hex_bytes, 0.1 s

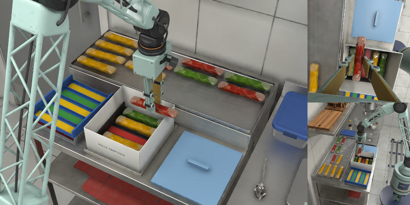R 0 1039 1089, 2 100 0, -47 1 -88, 35. Base. Camera 1209, 0 69 72, 100 0 0

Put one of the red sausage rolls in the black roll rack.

7498A67FD800800800CEB800800800
